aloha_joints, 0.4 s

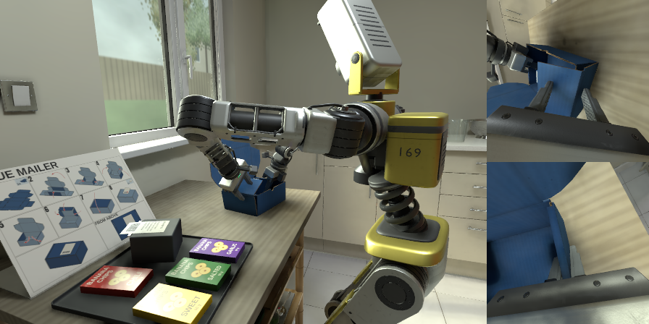R joints 92 42 -116 106 -121 58 76, 498 -177 27, 41 1 -91, 2 -100 0, 10. L joints 102 40 -123 104 -49 24 32, 449 40 97, 11 -70 -70, 4 71 -70, 56. Torso joints 380. Base. Camera -179 835 403, 61 -77 -20, -79 -62 -3
[1.780, 0.699, -2.154, 1.820, -0.858, 0.426, 0.558, 0.51, 1.608, 0.734, -2.017, 1.849, -2.111, 1.007, 1.319, 0.09, 0.380, 0.000, 0.000, 0.000]

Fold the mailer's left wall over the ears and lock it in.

[2.079, 0.214, -2.516, 1.804, -1.399, 0.263, 1.403, 0.51, 1.579, 0.733, -2.031, 1.846, -2.188, 0.982, 1.363, 0.08, 0.380, 0.000, 0.000, 0.000]
